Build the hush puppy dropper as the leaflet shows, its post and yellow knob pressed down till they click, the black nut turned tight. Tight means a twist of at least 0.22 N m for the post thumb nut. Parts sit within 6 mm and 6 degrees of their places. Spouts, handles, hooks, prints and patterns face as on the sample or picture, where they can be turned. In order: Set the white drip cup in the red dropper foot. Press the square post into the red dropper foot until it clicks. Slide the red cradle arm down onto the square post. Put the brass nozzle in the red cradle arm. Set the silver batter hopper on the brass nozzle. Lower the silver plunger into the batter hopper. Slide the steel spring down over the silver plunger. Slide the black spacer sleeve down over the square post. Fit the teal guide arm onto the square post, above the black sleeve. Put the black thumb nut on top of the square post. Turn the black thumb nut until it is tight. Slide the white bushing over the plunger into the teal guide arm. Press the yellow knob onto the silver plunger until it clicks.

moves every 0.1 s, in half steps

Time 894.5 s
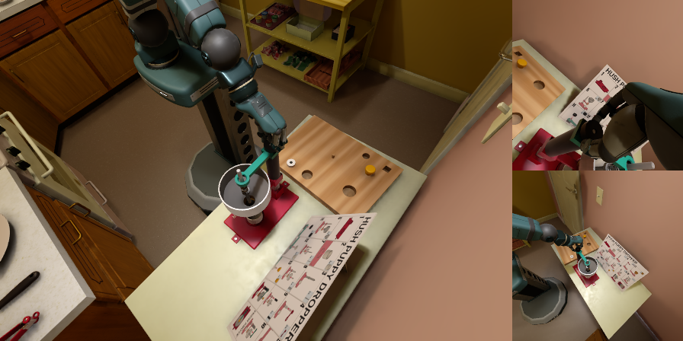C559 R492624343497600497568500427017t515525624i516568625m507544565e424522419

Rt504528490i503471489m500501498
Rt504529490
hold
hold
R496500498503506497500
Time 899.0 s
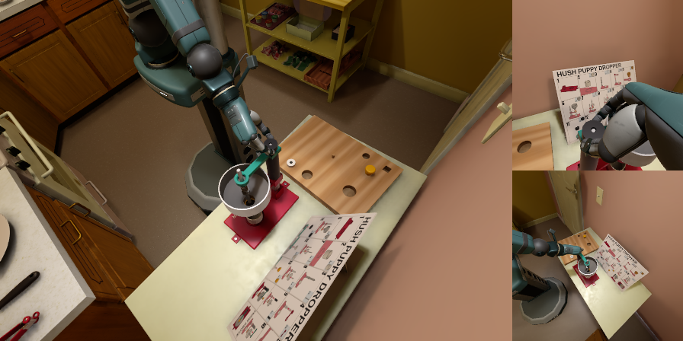C559 R492625343557582500500500400016t515525624i516568625m506545563e421520421

R495500502501508487500
R495500502500506491500
R495500502500504496500
Rt504528491
hold
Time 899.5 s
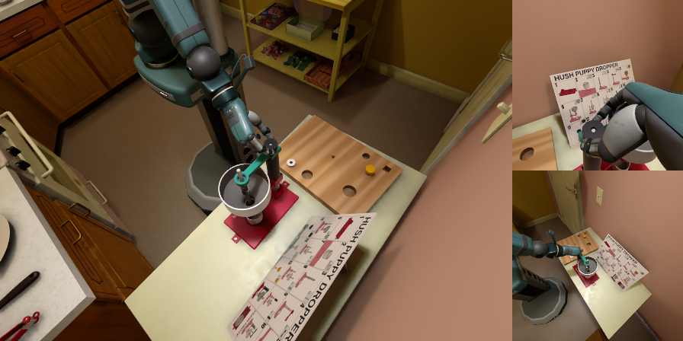C559 R492625343561579498496500400016t515525624i516568625m506545563e421520420

hold
R495500502499504493500
R494500504499508487500
R492502503499510482500
R492502503499510482500
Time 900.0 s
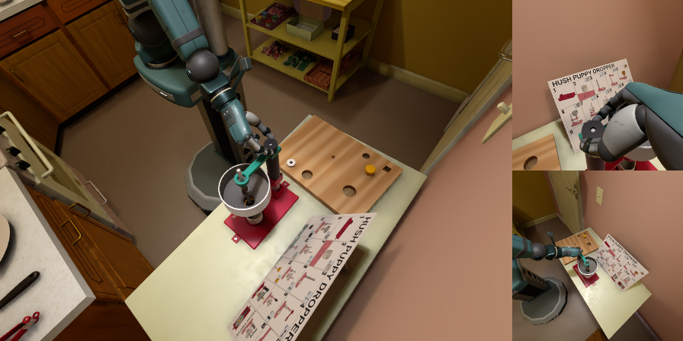C559 R491625343569572493491500400017t516525624i516568625m506545563e422521420

R494502504498510484500
R495502502499506487500
R495500502
R495500502501502498500
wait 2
Rt501515496i502485496
Rt500501500i500499500
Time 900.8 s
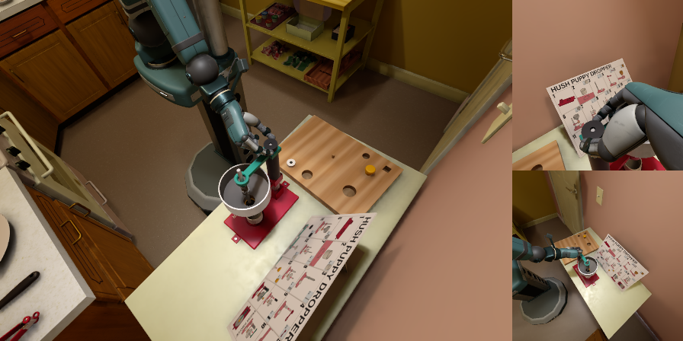C559 R491625343573567490487500401017t516525624i516569625m506545563e422521419

Rt500498500i500502500
Rt500496500i500504500
Rt500490500i500509500m500499503
Rt500490500i500510500m500500506
Rt499494500i499505500m500500506
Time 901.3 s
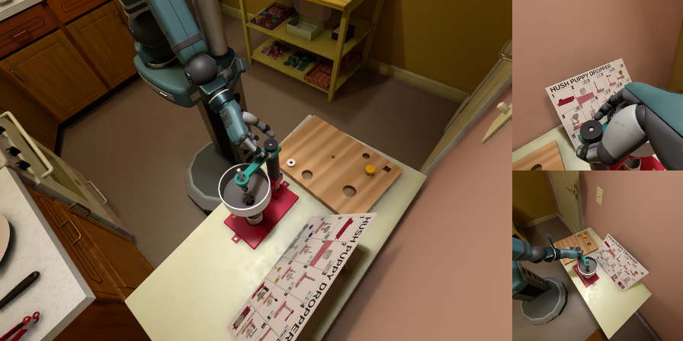C559 R491625343573567490487500401032t516515624i516579626m506544567e422521419

Rt499499500m500500506
Ri500499500m500499505
Rm500499504
Rm500500503
hold
hold
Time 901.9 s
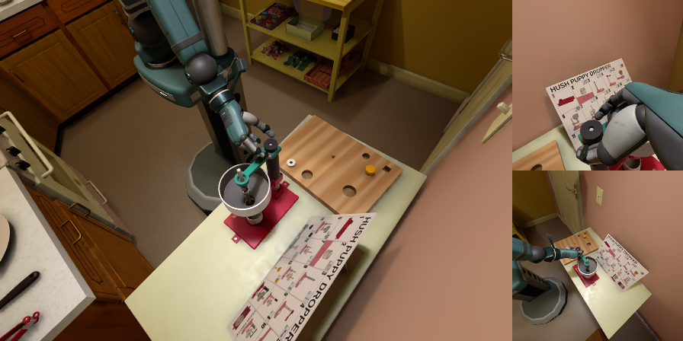C559 R491625343573567490487500401032t515515625i515579626m506544574e422521419

R500498500498496506500
R502498501495492511500
R503498499493488517500
R503498499491484520500
R504496500490482524500
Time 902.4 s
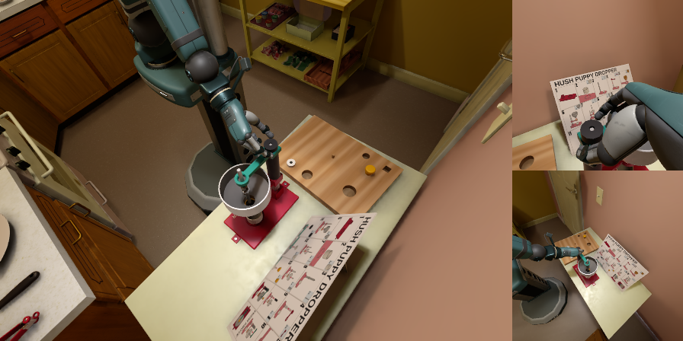C559 R491625343564576493498493400032t515515625i515579626m506544574e422521420

R504496502489480526500
R504496502488478528500
R504496500488478528500
R504498500489478526500
R504498500489478526500
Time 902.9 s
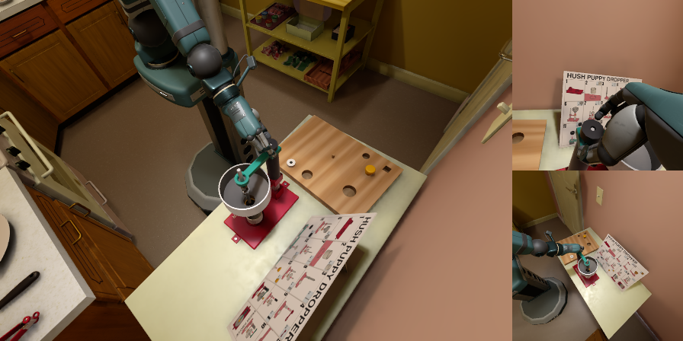C559 R491625343544590495521485403032t515515625i515579626m506544574e421520421

R504498500491476526500
R504498502491476526500
R506498502490476524500
R506498502490476524500
R504498502490474524500
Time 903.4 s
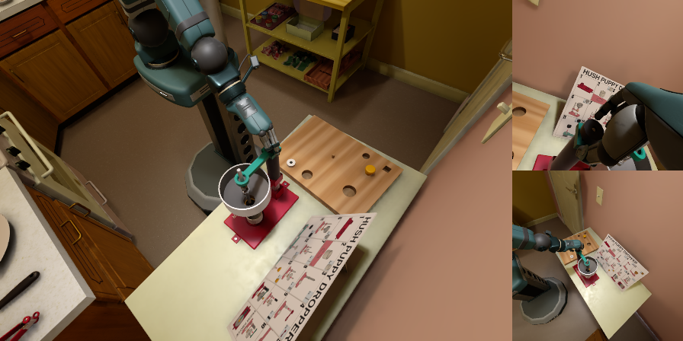C559 R492625343522597494547484413032t515515625i515579626m506544574e422520421

R504498500490474524500
R504498502490474524500
R504500502490474522500
R506500502490474522500
R506500502492474523500
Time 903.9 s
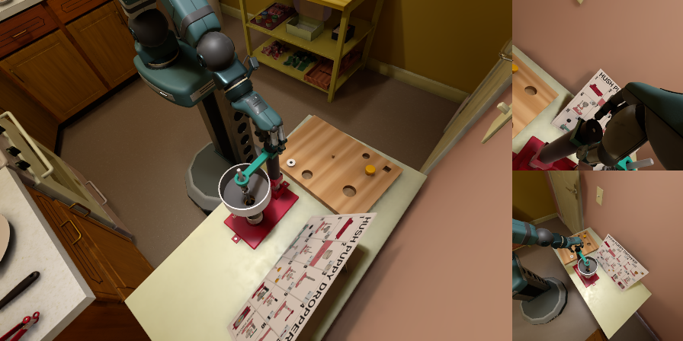C559 R492624343502599488570490429032t515515625i515579626m506544574e423521421

R504498502492474523500
R503500503491474520500
R503500503493478517500
R502500501494482513500
R502500501495486511500
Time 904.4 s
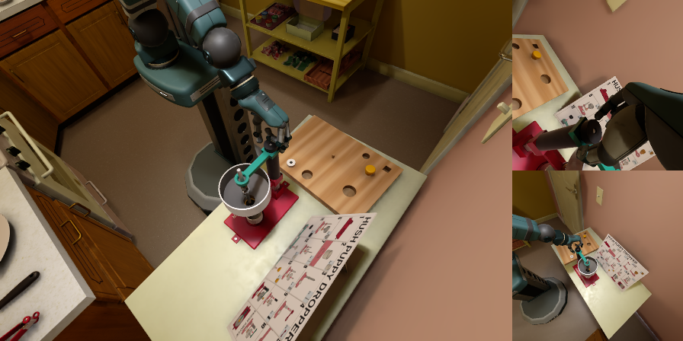C559 R492624343489597480584498446032t515515625i515579626m506544574e424521420

R502500501497490507500
hold
hold
R499500502500500500500t500505500i500495500
hold
Rt500505500i500494500
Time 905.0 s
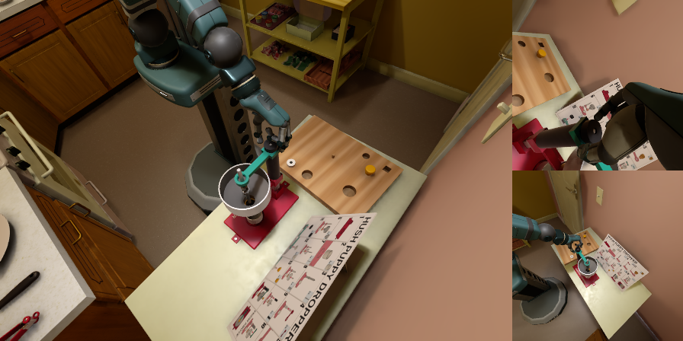C559 R492624343488597479586500449027t515518625i515575626m506544574e425522420

Rt500505500i500494500
Rt500504500i500494500
Rt500504500i500494500
Rt500505500i500499500
Rt500505499i500494499
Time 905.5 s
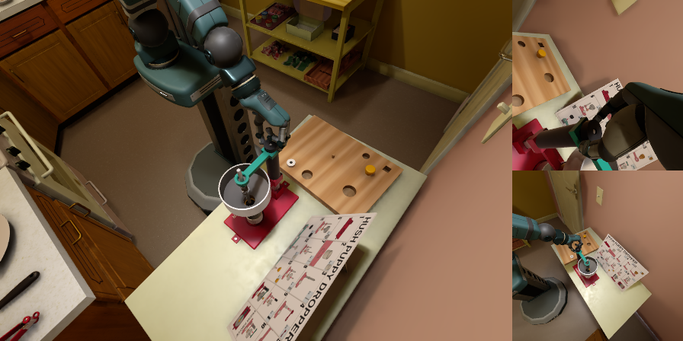C559 R492624343488597479586500449020t515523625i515570626m507544574e425522420

Rt501516496i502483495m500500498
Rt502525492i504472490m500500497
Rt503529490i505469488m500500497
Rt503529490m500500497
Rm500500497
R498498499m500500497
Rm500500497
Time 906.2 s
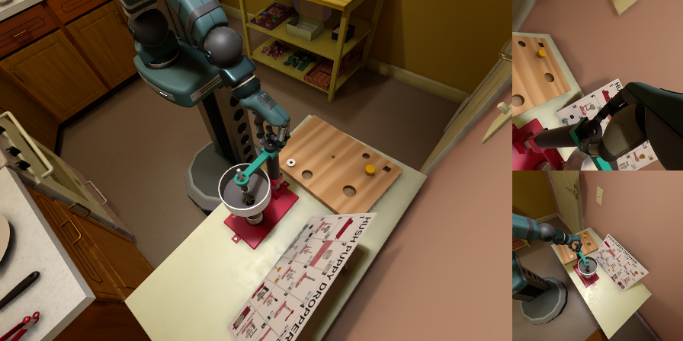C559 R492625343488597479586500449016t516525624i515568625m507544568e425522420

hold
Rm500500497
hold
R499498497503506497500m500500497
R499498497507512494500
R497498497509516493500
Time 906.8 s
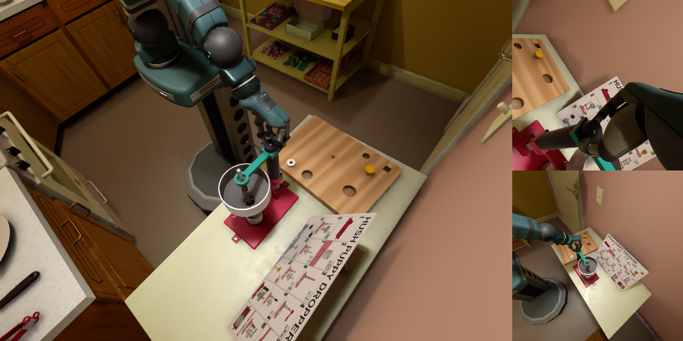C559 R492624343489598483583500444016t516525624i515568625m507544564e425522420

R497498497512520492500t502529490m500501498
R497498497513522490500t501526491i504472490
R497498497510520491500t502528490i505470488
R497498497508514492500
R497498497504510495500t503529490
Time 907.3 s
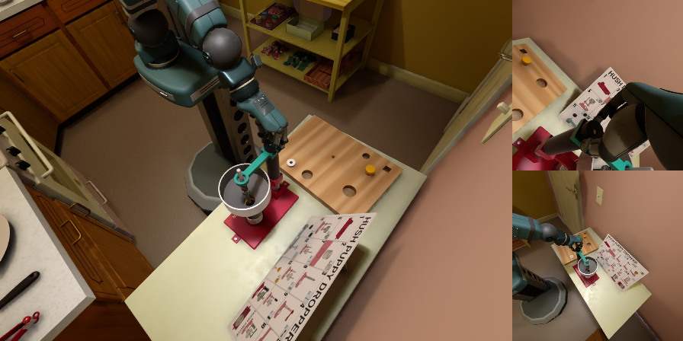C559 R493624343494600494573500432017t515525624i514568625m507545562e425522419

R496498498503506497500
R496498498
hold
hold
R496498498501504498500
R496498498504510495500
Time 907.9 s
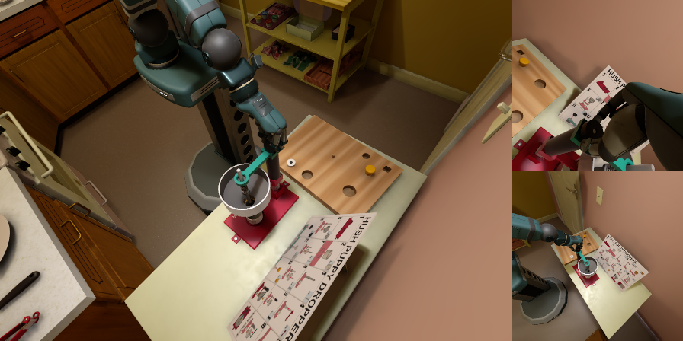C559 R492624343496600496570500429017t515525624i515568625m507545562e425522419

R496498498508514492500
R496498498508518491500
R496498498508518491500
R496498498506516492500
R496498498505512493500
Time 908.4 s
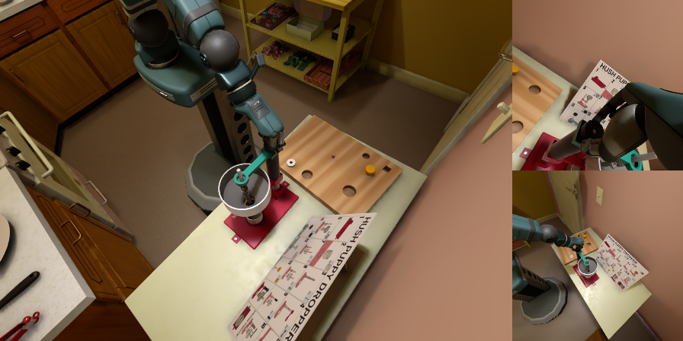C559 R492624343504600503559500419017t514525624i516568625m507545562e424522419

R496498498504508495500
hold
hold
R496498498502506496500
R494498498503512493500
